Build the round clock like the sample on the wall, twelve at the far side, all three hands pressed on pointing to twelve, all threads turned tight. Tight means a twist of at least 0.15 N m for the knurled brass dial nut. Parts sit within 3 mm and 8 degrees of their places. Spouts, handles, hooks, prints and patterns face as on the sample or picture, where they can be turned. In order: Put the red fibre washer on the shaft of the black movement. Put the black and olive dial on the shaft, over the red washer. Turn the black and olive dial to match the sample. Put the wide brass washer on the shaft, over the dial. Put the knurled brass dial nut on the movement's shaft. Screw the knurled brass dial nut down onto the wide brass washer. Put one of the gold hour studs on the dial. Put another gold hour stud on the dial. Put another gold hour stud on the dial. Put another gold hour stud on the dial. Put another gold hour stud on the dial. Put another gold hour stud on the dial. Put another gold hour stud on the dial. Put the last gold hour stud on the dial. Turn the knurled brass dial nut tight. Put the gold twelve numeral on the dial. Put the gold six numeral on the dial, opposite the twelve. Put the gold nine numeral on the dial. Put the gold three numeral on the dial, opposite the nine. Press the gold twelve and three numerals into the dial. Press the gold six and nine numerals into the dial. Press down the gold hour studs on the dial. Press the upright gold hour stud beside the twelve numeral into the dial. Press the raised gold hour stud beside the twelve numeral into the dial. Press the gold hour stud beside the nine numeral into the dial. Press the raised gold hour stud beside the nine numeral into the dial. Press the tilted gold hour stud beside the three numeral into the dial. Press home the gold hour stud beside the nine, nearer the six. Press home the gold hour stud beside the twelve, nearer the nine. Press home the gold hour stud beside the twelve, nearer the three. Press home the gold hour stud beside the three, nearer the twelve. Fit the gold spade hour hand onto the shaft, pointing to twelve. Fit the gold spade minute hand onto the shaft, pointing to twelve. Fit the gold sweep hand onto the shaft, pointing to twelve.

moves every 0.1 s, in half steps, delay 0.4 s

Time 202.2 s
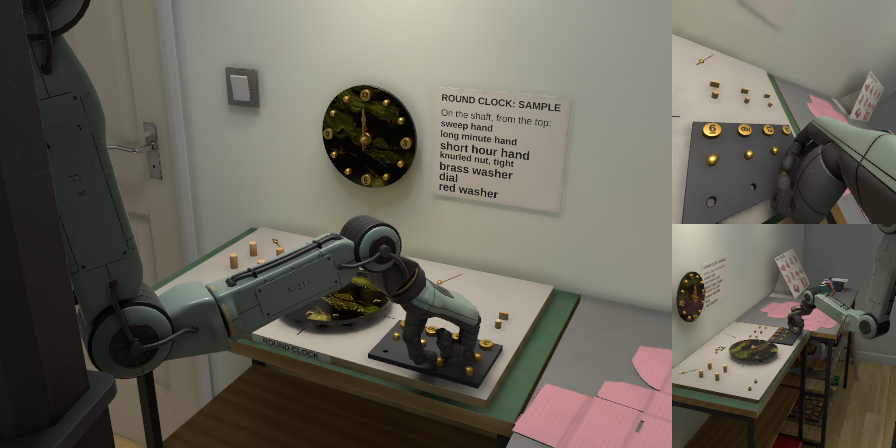C521 R541651496500600500596500527000t522541629i525567631m508552580r486549572e437605444

R419496559
R420500557
R422502558
R422502558
R422500558
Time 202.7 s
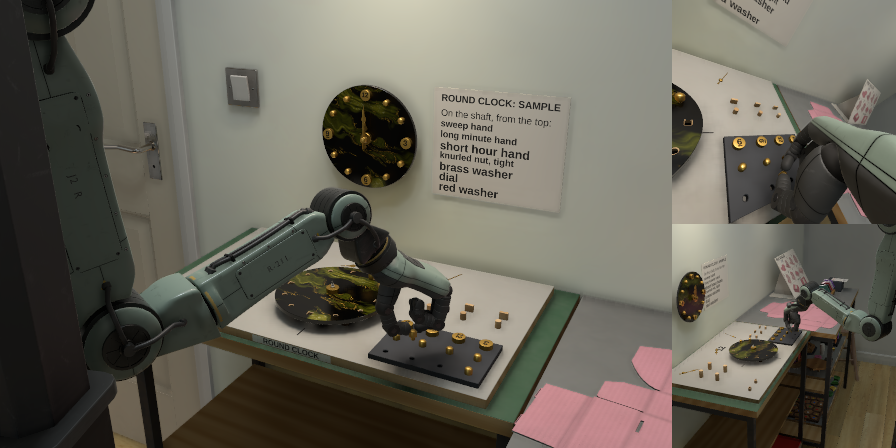C521 R527645506500600500596500527000t522541629i525567631m508553578r486550569e432606442

R421500560
R421500560
R420500557
R422500558
R428502555
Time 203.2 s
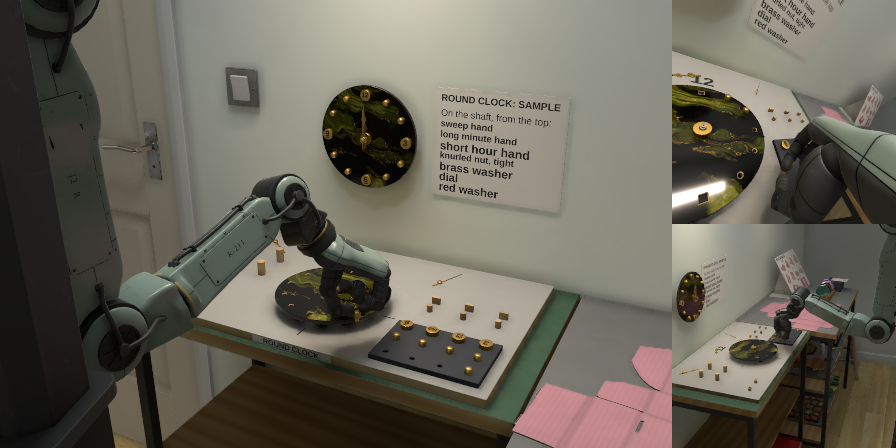C521 R505645522501600500596499527000t522541629i525567631m508554578r486551569e429606441

R437502549
R451502536
R469506521
R487506511
hold
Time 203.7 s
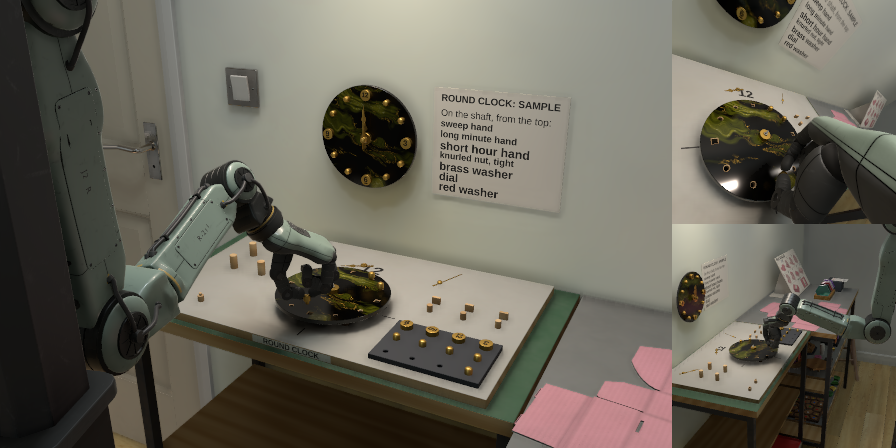C521 R485646537501600500596499527000t522541629i525567631m508554578r486551569e429606445

R500500500
R500500500
hold
R500504500
R500510500
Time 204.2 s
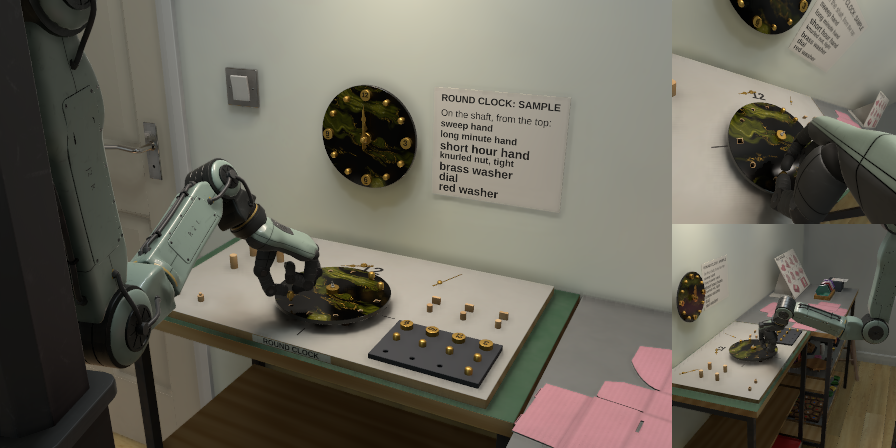C521 R480647540500600500596500527000t522541629i525567631m508554578r486551569e429606447

R500512500
R500512500
R500510500
R500508500
R500506500
R500506500
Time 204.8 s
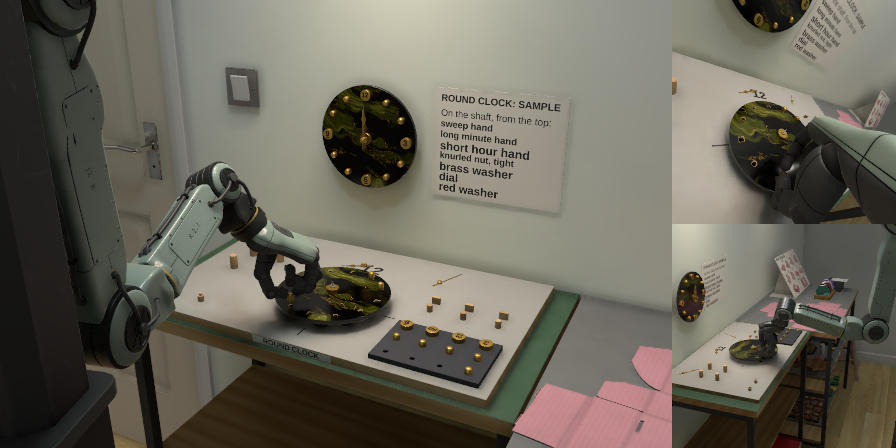C521 R480649540500600500596500527000t522541629i525567631m508554578r486551569e429606446

R500506500
R500506500
R500506500
R501508498
R500508500
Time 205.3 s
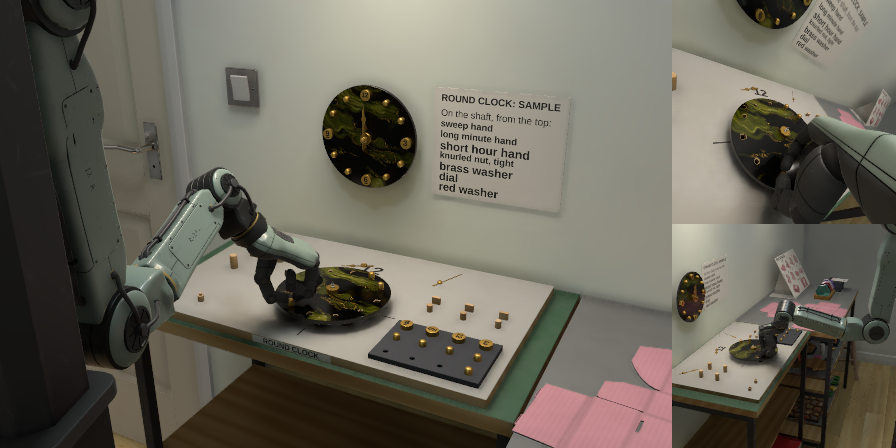C521 R480651540500600500596500527000t522541629i525567631m508554578r486551569e429606446

R498508499
hold
R500508500
hold
hold
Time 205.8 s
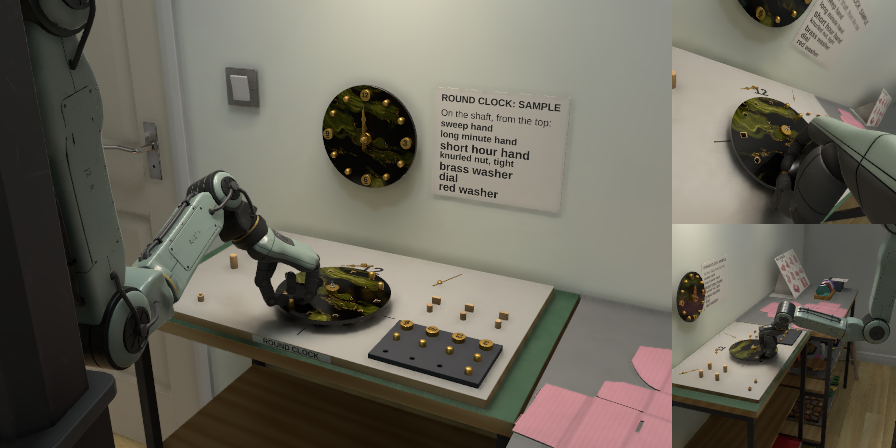C521 R480652540500600500596500527000t522541628i525567631m508554578r486551569e429606446

hold
R500500500t500502500i500498499
R498492499t500500501i500499500
R500490500t500499500i500501500
R500492500
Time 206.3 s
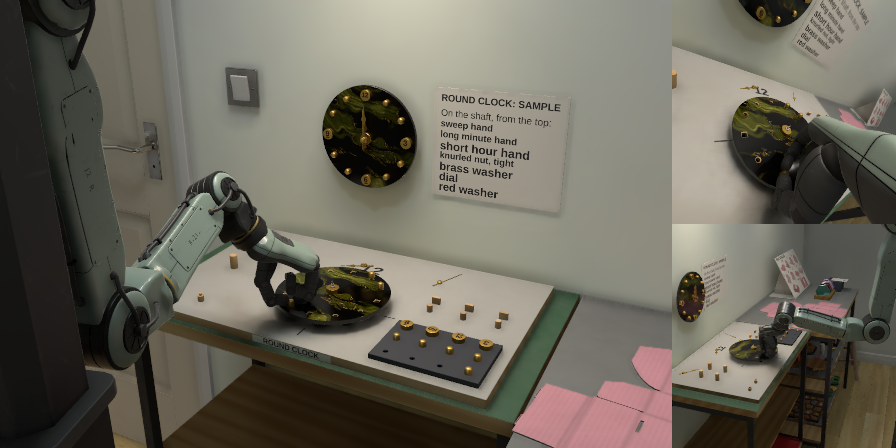C521 R480652540500600500596500527000t522541628i525568631m508554578r486551569e429606446

R500490500t500498499i500503500m500500501r500500501
R500488500t500495500i499507499m500499506r500499505
R500486500m500500507r500499506
R500484500t500498501m500500507r500499507
R500490500t500501501m500500506r500499505
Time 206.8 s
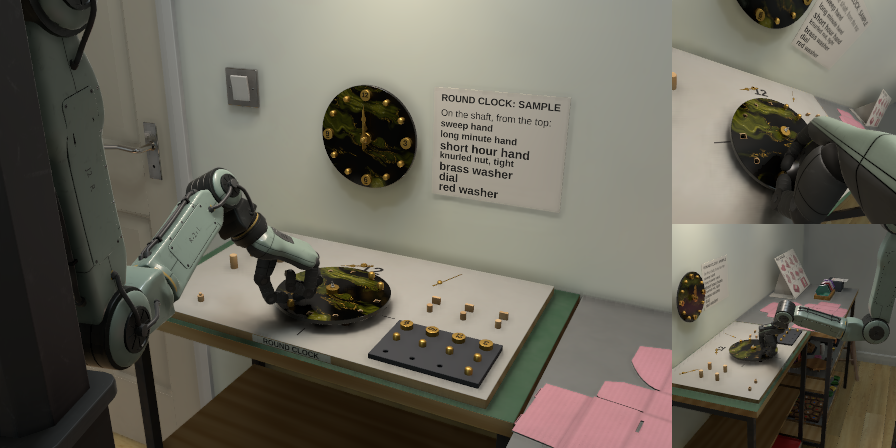C521 R480650540500600500596500527001t522541628i525568631m508554578r486551569e429606446

R500496500r500499504
hold
hold
R516500489
R536500475m500500501
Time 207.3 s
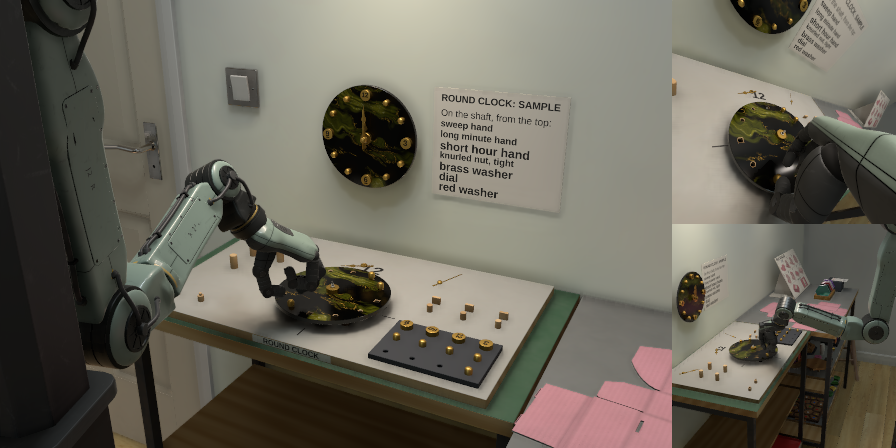C521 R480647540500600500596500527008t522537629i524575630m508553588r486549578e429606446

R555500462
R568502452
R574502446
R576500445
R576500445
